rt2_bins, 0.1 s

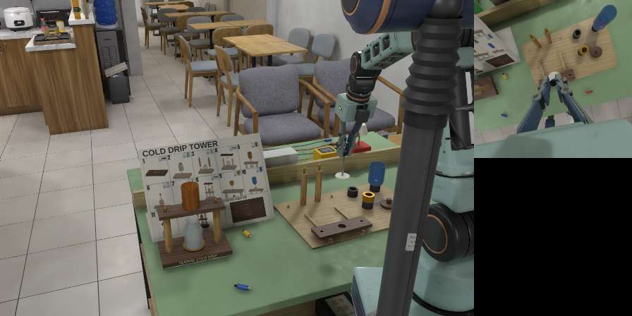R 540 116 287, 24 8 -97, 34 -94 1, 15. Base. Camera -659 359 805, 91 6 -41, 6 -100 -2

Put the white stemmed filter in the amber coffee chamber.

0 123 145 133 128 128 128 241 128 128 128
